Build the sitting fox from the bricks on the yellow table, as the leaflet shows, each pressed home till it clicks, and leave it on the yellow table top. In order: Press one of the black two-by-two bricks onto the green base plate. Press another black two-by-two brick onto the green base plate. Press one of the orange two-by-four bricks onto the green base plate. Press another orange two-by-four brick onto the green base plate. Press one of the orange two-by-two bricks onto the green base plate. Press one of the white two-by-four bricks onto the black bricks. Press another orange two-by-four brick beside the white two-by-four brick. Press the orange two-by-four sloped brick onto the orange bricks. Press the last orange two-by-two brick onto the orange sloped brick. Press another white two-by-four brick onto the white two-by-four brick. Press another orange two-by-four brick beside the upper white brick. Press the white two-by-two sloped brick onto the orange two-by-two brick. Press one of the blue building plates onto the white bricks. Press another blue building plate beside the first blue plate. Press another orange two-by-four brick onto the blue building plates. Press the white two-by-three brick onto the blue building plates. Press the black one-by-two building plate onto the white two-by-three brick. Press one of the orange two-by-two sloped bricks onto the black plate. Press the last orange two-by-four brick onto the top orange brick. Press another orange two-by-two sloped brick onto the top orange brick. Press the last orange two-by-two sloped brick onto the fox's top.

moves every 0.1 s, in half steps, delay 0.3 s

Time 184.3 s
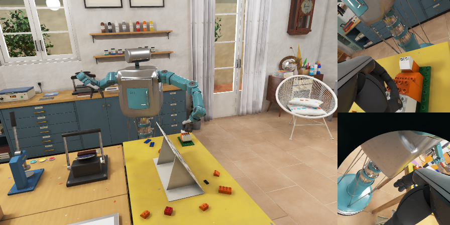C519 R331618721500600500599500488096t515488623i521606624m504606625e323603778 L532671618501600502584500445000t517460606i519450607m506456567e547594663

L449502505498484499500t500504500i499494500m500500502
L415504510498472499500t499515501i497481501m500500505
L393506512500464500500t499520501i497478501m500502505
L380508513499462502500m500502505
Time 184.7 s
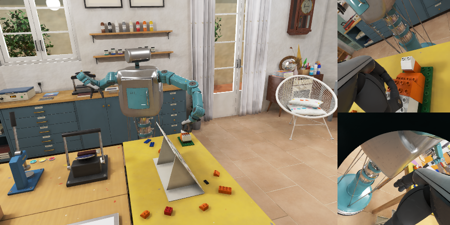C519 R331618720500600500599500488096t515488623i521606624m504606625e323603778 L527671618501600501586500449000t517460606i519449607m507456565e548594665

L377512513499460502500t500509500i499492499m500500505e506498506
L376514515499460502500e498502499
L377518513499460502500e489506488
L375520512499460502500i500499500
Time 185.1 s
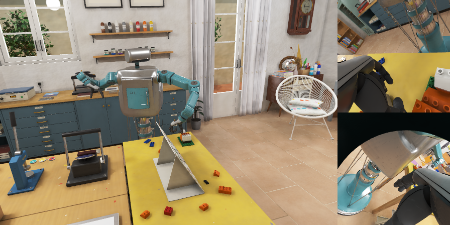C519 R331618720500600500599500488096t515488623i521606624m504606625e323603778 L504673621502600501597499474022t516479607i516427608m507458572e550594668

L375522512497460501500
L378522512497460501500
L381522511499462502500
L391518513498466503500e453526465
